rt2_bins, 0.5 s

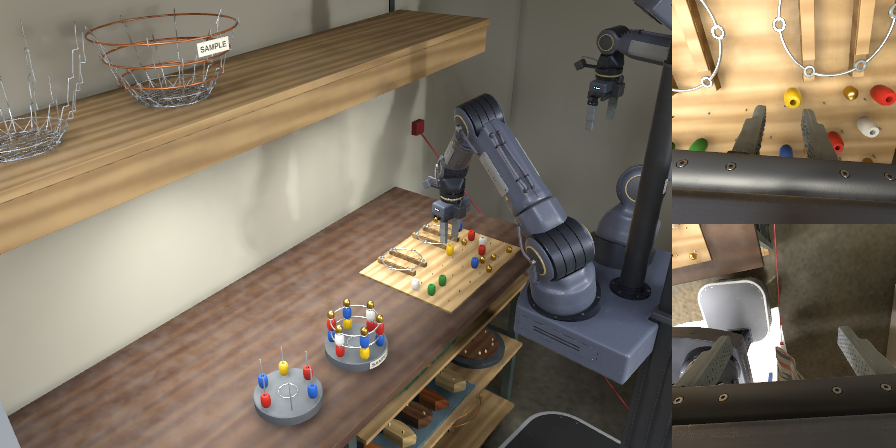R 279 -377 377, 0 0 -100, 0 -100 0, 110. L 496 9 78, 0 1 -100, -9 -100 -1, 36. Base. Camera -429 1287 993, 65 -59 -48, -69 -73 -4

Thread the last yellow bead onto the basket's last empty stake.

0 128 128 128 128 128 128 0 129 121 120 128 128 125 170 128 128 128
